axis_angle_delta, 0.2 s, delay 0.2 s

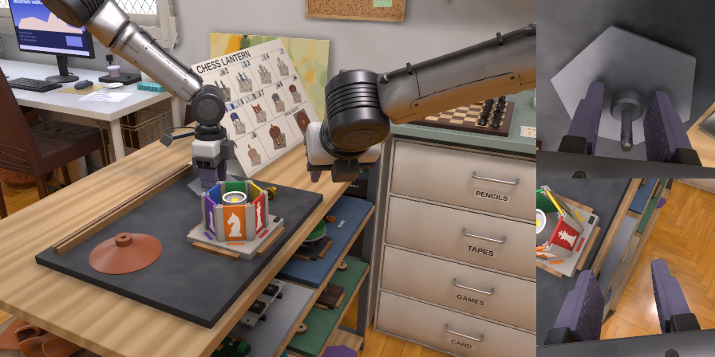R 302 -69 208, 50 46 -74, 68 -73 0, 44. L 413 300 42, 0 0 -100, 94 35 -1, 38. Base. Camera -287 -407 513, 71 56 -43, 61 -79 -2

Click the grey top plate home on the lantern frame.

right position: 0.0 0.0 0.0
left position: 0.0 0.0 -0.1; gripper: 0.0
base: 0.0 0.0 0.0
